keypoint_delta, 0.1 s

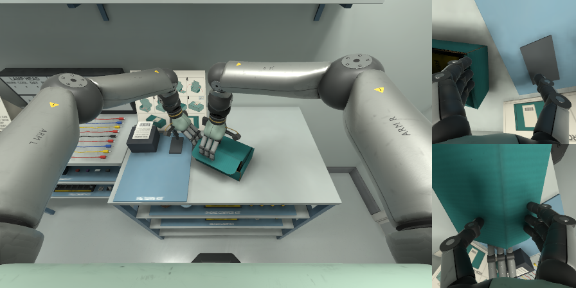R -9 569 425, -10 99 -7, -48 -11 -87, 71, tips 0 -45 145, 23 46 146, 0 44 146, -23 43 147. L -133 628 511, 19 98 -11, -85 22 48, 108, tips 0 64 145, 23 -62 147, 0 -62 147, -23 -62 146. Base. Head 0 52. Camera 1557, 0 79 61, 100 0 0

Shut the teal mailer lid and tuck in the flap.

R498500499504502504498499493t500497500i500500500m500504500r500502500 L505513496491494504486510507t500500500i500513503m500504501r500503501 B500500500
